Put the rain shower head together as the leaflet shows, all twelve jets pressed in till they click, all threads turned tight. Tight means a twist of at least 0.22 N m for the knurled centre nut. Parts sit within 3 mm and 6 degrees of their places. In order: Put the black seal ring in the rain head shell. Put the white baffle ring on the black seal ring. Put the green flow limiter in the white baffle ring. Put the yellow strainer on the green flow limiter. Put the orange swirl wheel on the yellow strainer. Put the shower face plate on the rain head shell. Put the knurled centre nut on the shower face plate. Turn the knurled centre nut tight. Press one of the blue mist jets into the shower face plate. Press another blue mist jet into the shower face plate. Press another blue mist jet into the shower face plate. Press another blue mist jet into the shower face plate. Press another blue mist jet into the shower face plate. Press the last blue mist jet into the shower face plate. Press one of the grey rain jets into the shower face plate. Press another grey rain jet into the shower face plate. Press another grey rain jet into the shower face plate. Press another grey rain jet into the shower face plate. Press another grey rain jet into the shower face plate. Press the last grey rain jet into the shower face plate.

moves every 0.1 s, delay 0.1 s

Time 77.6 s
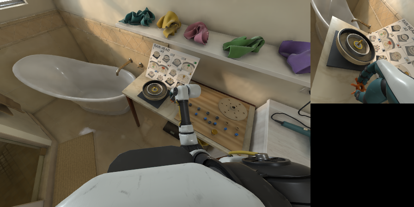C556 R526651361500600500453500588017t515528624i523559625m506561624r490542556l478542551e531625268 E494556

R457488538501489500500
R457490538501490500500t500516496i500492498r500501500
R458492537501491500500
R463494533501493500500
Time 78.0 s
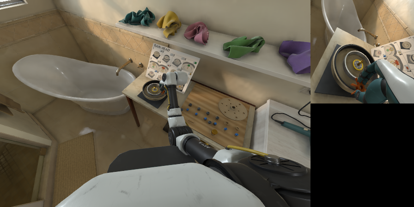C556 R508647377500600499440501580017t515528624i523559625m506561625r490542556l478542551e521614284 E494556

R468497527501494501500
R475499521501496501500
R483500514501498500500
hold
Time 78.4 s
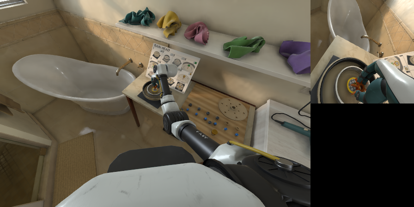C556 R496647388500600500434500575018t514527624i524559625m506561625r490543556l478542551e518604294 E494556

hold
hold
hold
hold
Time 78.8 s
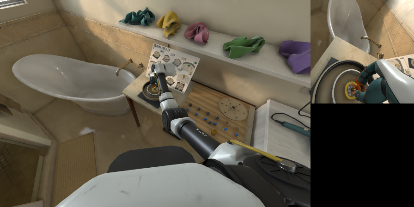C556 R495647389500600500434500575018t514527624i524559625m506561625r490543556l478542551e517604294 E494556

hold
hold
R499498498
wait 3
R498502500500499500500
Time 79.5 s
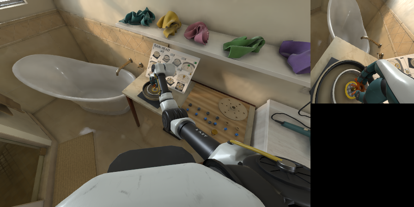C556 R495647389500600500434500575018t514527624i524559625m506561625r490543556l478542551e517604294 E494556

R497506501
R497508501
R498508500
R499505499
